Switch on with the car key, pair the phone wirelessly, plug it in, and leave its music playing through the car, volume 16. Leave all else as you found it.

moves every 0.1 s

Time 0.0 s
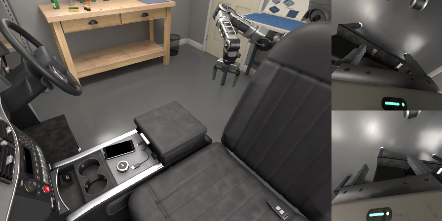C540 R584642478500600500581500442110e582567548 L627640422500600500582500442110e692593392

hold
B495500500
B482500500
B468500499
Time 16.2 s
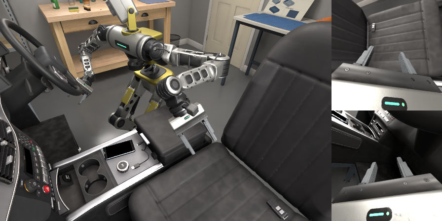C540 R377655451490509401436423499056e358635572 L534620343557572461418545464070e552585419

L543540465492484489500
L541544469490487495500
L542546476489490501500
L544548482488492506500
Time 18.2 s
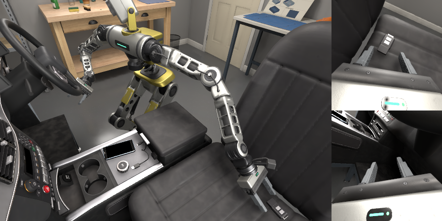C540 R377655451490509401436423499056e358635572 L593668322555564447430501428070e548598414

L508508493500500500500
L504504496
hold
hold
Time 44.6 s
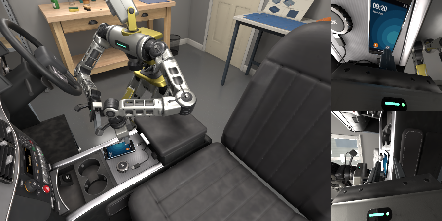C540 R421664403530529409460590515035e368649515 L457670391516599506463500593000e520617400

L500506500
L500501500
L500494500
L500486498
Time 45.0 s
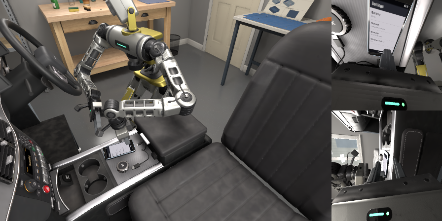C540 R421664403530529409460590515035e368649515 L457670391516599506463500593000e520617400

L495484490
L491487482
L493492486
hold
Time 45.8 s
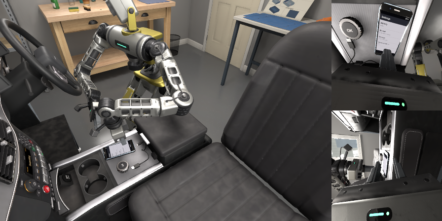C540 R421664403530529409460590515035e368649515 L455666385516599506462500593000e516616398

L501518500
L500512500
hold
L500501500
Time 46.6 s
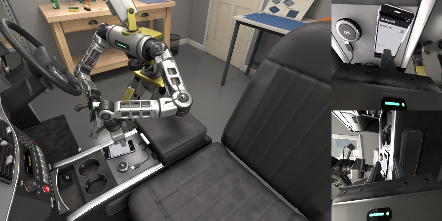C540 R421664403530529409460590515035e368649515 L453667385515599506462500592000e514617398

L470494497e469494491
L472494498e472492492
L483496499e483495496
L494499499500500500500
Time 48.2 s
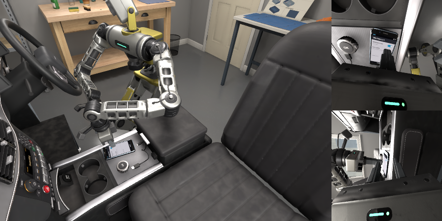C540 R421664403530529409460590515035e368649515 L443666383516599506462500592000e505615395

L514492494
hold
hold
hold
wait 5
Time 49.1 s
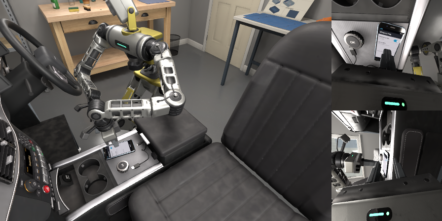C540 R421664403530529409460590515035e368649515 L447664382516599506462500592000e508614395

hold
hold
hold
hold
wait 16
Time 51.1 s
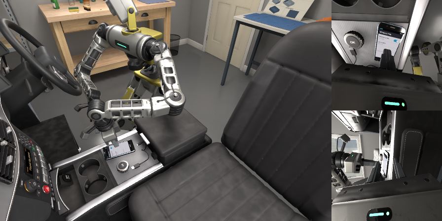C540 R421664403530529409460590515035e368649515 L447664382516599506462500592000e508614395

L500509500
L500518500
L500518500
L500512501
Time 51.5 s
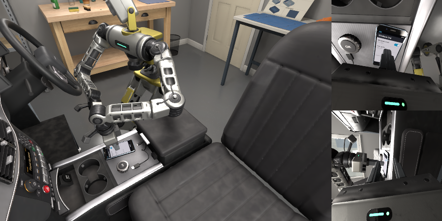C540 R421664403530529409460590515035e368649515 L447671382516599507462500592000e508616396

L500506500
L500501500
L500494500
L501486501
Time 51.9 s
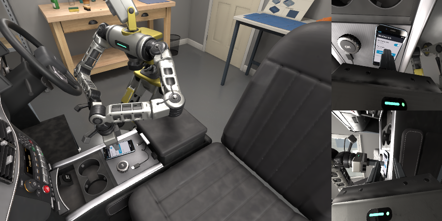C540 R421664403530529409460590515035e368649515 L447669382516599507462500592000e508616396

L508483503
L514486505
L510493504
L503498502
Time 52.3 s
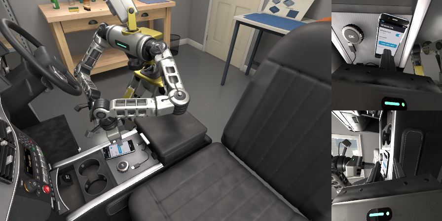C540 R421664403530529409460590515035e368649515 L451664384516599506462500592000e512613396

hold
hold
L500509499501501499500
L500518500
L500518500
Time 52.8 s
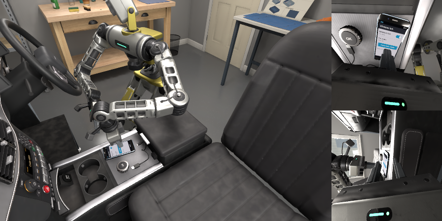C540 R421664403530529409460590515035e368649515 L451668384517598507463500593000e512615396

R500501497500500500465 L500512500
R504504482502500501500
R508506465503501502500 L500501500
R510505458502501502500 L501494500
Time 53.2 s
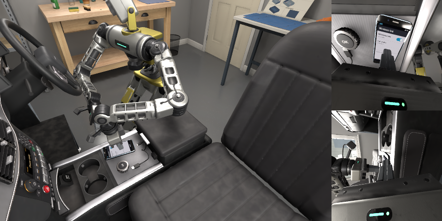C540 R423665396529531410459590518000e371647508 L451671384517598507463500593000e512616397

R510504460 L503487501500499500526
R510503463501500501500 L515486504501496498500
R510503467 L528491508502492496500
R508504474 L534494511502490496500
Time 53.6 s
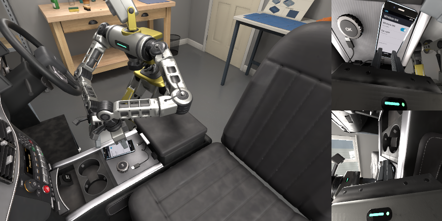C540 R427667379529533410458589519000e379642493 L457666386519598509457500590026e517613397

R507506482 L532495512502491496500
R506506489 L527497511502494497500
R505506495 L522500509502496498500
L513501505
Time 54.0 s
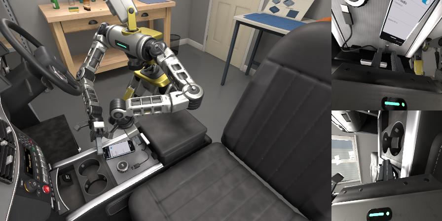C540 R430669374529533410458589519000e385640488 L470665390522597514448499585026e527609401

R501501499
hold
R500500500
L500501501
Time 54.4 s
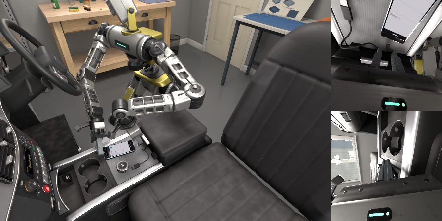C540 R430670373529533410458589519000e385641488 L471665391522596514448499585026e528609401

L500507502499499500500
L500513502499498500500
L501514502499498500500
L502512502
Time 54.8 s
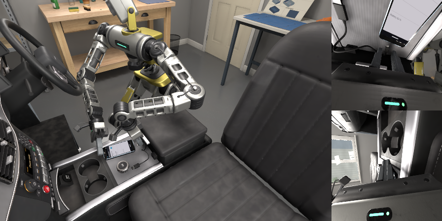C540 R430670373529533410458589519000e385641488 L471670392522597514446500584026e528610401

L502509501
L502507501
hold
L500501500
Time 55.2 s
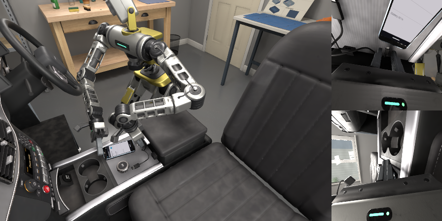C540 R430670373529533410458589519000e385641488 L472673392522597514446500584026e529611402

hold
L500500500500500500474
hold
L500500500
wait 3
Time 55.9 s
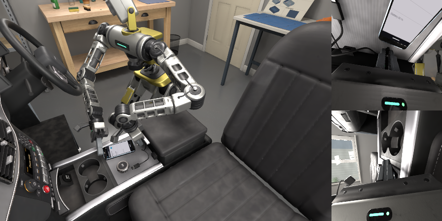C540 R430670373529533410458589519000e385641488 L471673392522597514446500584010e529611402

L500499500500502500500
L500499500500505501500
L500499500499509502500
L500500500499511503500
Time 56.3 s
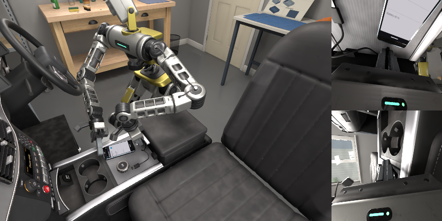C540 R430670373529533410458589519000e385641488 L471672392521597511454500589010e529610402

L499500500499510502500
L498500499499508502500
L496500499
L496501499
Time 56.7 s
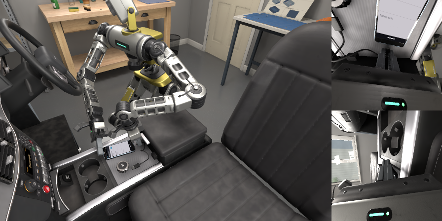C540 R430670373529533410458589519000e385641488 L470672392520598508463500593010e530610402

hold
hold
hold
L498500499
L495500498
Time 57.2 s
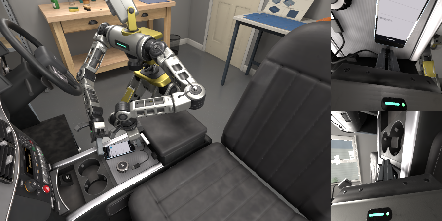C540 R430670373529533410458589519000e385641488 L470672391520598508462500593010e529611402

L495500498
L496500498
L495500498
L494499498
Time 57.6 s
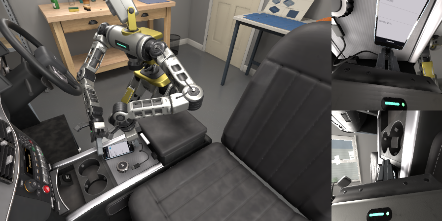C540 R430670373529533410458589519000e385641488 L468673391520598508462500593010e527612401

L492499497500500500500
L489500495
L487500495
L487500495
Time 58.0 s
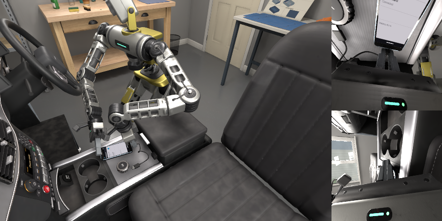C540 R428670373527533410457588520000e385640488 L465672389522597509462500593010e523613400

L489500496
L493500497
L500500500
L506500503
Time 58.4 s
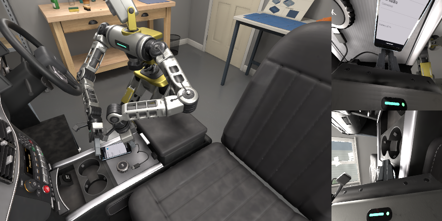C540 R428670373527533410457588520000e385641488 L464672389521597509462500593010e523614400

L508500503
L508500503
hold
hold
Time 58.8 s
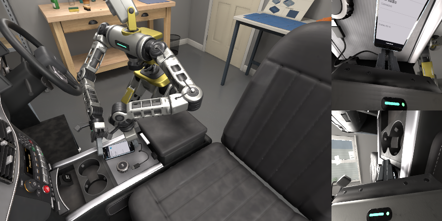C540 R430670373529533410458589519000e385641488 L467673390520598508462500593010e527612401

hold
R496495503 L500499500500500500514
R493490508
R491491517 L500496500
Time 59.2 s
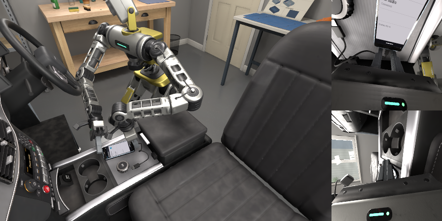C540 R429667375529533410458589519000e382640489 L467672390520598508462500593024e527612401

R490495525 L498491499
R489498531 L492481495
R489500534 L487474490500503500516
R489502535 L488475484500519500500
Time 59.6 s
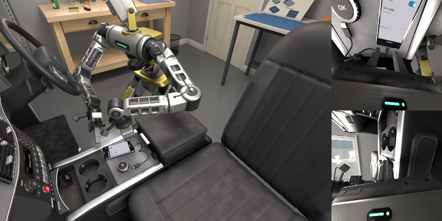C540 R424666388529533410458589519000e373644500 L464665388520598508464500593040e524611399

R490503534 L493480479500536501500
R491503531 L497485477500544501500
R493503527500500500530 L499488478500546501500
R496502518e495506519 L501491480500546501500
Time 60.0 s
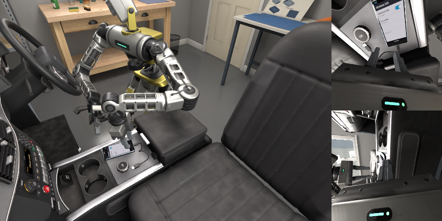C540 R420667402529533410458589519012e367648513 L462657379519598496524500597040e521609398

R498499509e498504510 L502494481501546502500
R499499503 L503496483501546502500
L504497484501545501500
L505499485501545500500
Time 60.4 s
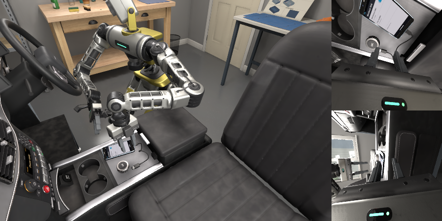C540 R419667404529533410458589519030e367649516 L463655371510599486580500560040e526606399

L506501486502546501500
L508503488502546501500
L509505489501546500500
L511507490501546500500
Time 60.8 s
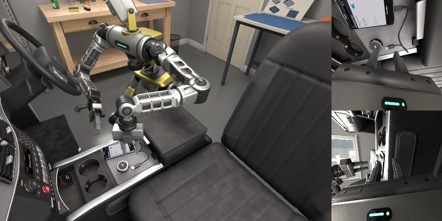C540 R419667404529533410458589519030e367649516 L466657365499599485600500495040e533603403

L512509491502545499500
L515513494502545499500
L516516496501543499500
L511510497500527500500
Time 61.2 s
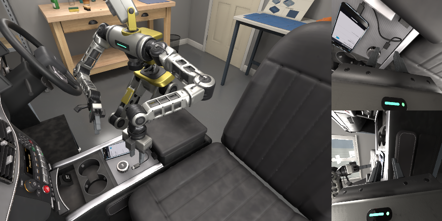C540 R420667404529533410458589519030e367649516 L473662362492599491575500434040e538602406

L503503499500510500500
hold
hold
L500512499
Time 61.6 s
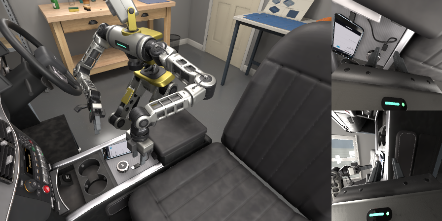C540 R419667404529533410458589519030e367649516 L474663362491599492569500428040e539601406

L500522498
R500500500 L500522498
L499515499
L499509499
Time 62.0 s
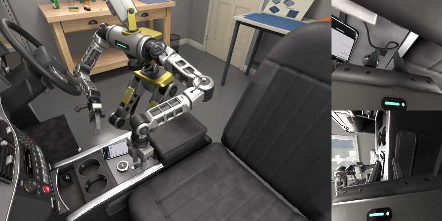C540 R420667404529533410458589519030e367649516 L473671361491599492569500428040e537604405

L500506499e499498499
L500503500
hold
hold
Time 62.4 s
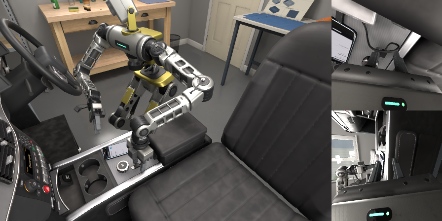C540 R419667404529533410458589519030e367649516 L473673361491599492569500428040e537603405

L500500500500500500460
hold
hold
hold
